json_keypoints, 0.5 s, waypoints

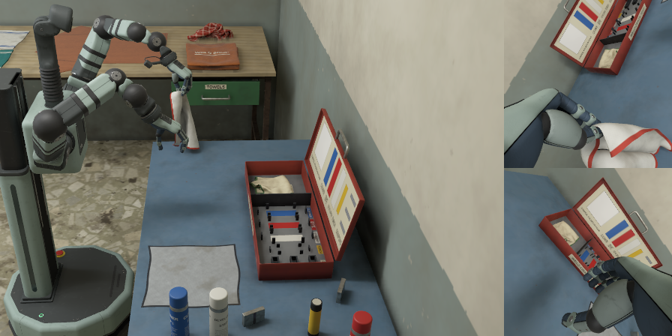R 462 -316 240, 0 0 -100, 100 -1 0, 52, tips 12 7 105, 18 72 105, 3 72 106, -11 72 102. L 491 78 245, 0 0 -100, -93 37 0, 0, tips 12 -32 105, 17 -43 106, 3 -41 106, -11 -39 102. Base. Camera 546 -1924 1132, 9 85 -52, 100 -9 3
{"right": {"points": [462.7, -316.7, 359.7, 426.4, -316.0, 239.8, 498.5, -316.6, 239.7], "thumb": [12.3, 7.1, 104.5], "index": [17.9, 71.9, 105.0], "middle": [3.2, 71.8, 105.6], "ring": [-11.0, 71.9, 102.5]}, "left": {"points": [490.0, 78.2, 364.8, 481.3, 82.0, 244.7, 499.9, 74.6, 244.8], "thumb": [11.9, -32.4, 104.5], "index": [17.2, -42.5, 105.6], "middle": [2.7, -41.4, 105.6], "ring": [-10.7, -38.6, 101.9]}, "base": [0.0, 0.0, 0.000]}

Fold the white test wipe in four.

{"right": {"points": [462.6, -316.8, 359.7, 426.2, -316.1, 239.8, 498.7, -316.7, 239.7], "thumb": [12.4, 6.9, 104.5], "index": [17.8, 72.1, 105.0], "middle": [3.3, 72.0, 105.6], "ring": [-11.0, 72.1, 102.5]}, "left": {"points": [490.0, 90.0, 372.6, 481.2, 91.4, 252.5, 501.0, 88.1, 252.7], "thumb": [15.3, -57.1, 93.1], "index": [16.1, -26.5, 98.3], "middle": [4.1, -34.4, 101.5], "ring": [-10.6, -38.4, 101.8]}, "base": [0.0, -0.2, 0.000]}
